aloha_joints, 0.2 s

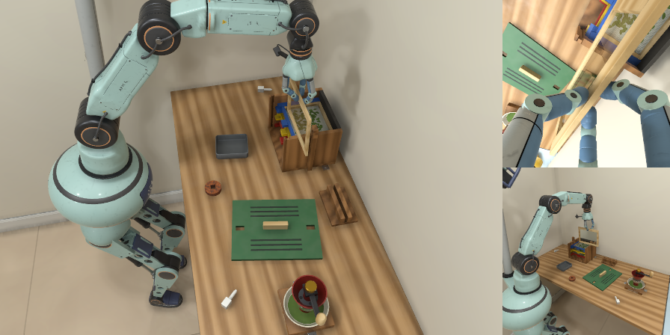R joints -7 24 65 -1 81 -5, 559 63 357, 5 0 -100, 98 21 4, 15, tips 0 -5 146, 17 13 146, -16 13 146. Torso joints 269. Base. Camera 436 -863 1164, -1 63 -77, 100 1 -1
[-0.120, 0.417, 1.128, -0.025, 1.409, -0.088, 0.11, 0.000, -0.005, 0.146, 0.017, 0.013, 0.146, -0.016, 0.013, 0.146, 0.269, 0.000, 0.000, 0.000]

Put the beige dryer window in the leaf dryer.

[-0.220, 0.408, 1.158, -0.041, 1.410, 0.014, 0.08, 0.000, 0.011, 0.136, 0.017, 0.000, 0.143, -0.015, 0.000, 0.143, 0.269, 0.000, 0.000, 0.000]
